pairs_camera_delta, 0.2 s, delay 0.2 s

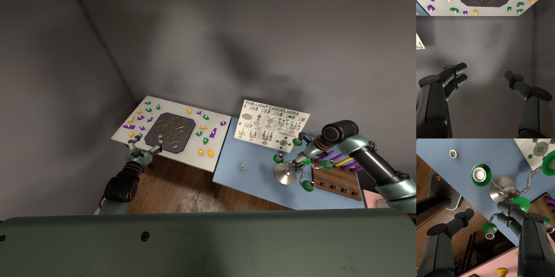R 434 101 665, -3 53 85, 85 -43 30, 41, tips 0 -30 146, 12 28 147, -12 28 146. L -252 -2 602, 6 -68 73, -98 -18 -9, 68, tips 0 43 146, 12 -41 147, -12 -42 147. Base. Camera 1683, 0 -54 -84

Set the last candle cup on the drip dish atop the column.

R: position x=+2 y=+1 z=+0 rotation rx=+0.0 ry=-0.1 rz=+0.1 grip=+1 thumb thumb_x=+0 thumb_y=-1 thumb_z=-1 index index_x=+0 index_y=+0 index_z=+0 middle middle_x=+0 middle_y=+0 middle_z=+0 | L: position x=+2 y=+0 z=-1 rotation rx=+0.1 ry=-0.1 rz=+0.1 grip=+1 thumb thumb_x=+0 thumb_y=+0 thumb_z=+0 index index_x=+0 index_y=+0 index_z=+0 middle middle_x=+0 middle_y=+0 middle_z=+0 | base forward=+13 left=+46 turn_left=-1.4
